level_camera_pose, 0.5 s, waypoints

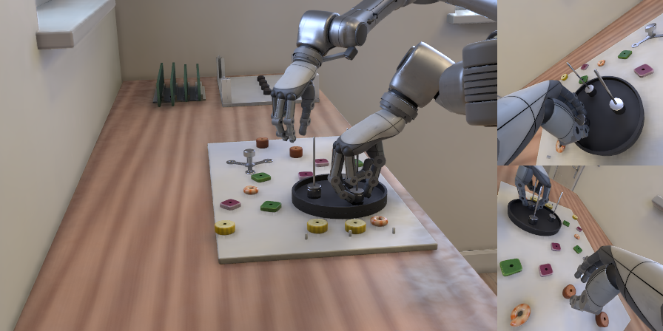R 88 408 1406, -1 100 0, -65 0 -76, 35, tips 14 25 134, 26 76 135, 7 76 135, -11 43 71. L 174 430 1105, 1 100 0, 97 0 25, 17, tips 16 -34 133, 25 -67 135, 6 -67 135, -11 -43 69. Base. Camera 473, -1 32 95, 100 3 0
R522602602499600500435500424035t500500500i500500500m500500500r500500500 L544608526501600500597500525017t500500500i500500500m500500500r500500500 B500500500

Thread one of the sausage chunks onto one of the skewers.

R522602601499600500435500424035i500499500m501500500 L544608526501600499573499432001t501481494i499510497m500509496r500499494
